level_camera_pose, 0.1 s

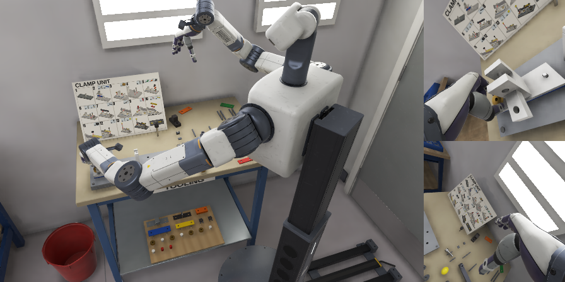R -107 553 1241, 0 100 0, -74 0 67, 96, tips 15 -12 123, 21 106 124, 4 106 125, -13 107 122, -28 104 102. L -486 958 973, -12 99 -3, 41 2 -91, 11, tips 22 -28 124, 15 -64 125, 6 -45 63, -10 -43 56, -22 -42 51. Base. Camera 1015, 1 63 77, 100 -2 0
R473638560500600500426500567096t500500500i500500500m500500500r500500500l500500500 L378739493488599497541502409011t500500500i500500500m500500500r500500500l500500500 B500500500

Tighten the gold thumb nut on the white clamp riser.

L378739493488599497541502409000t499499500i500501500l501501501
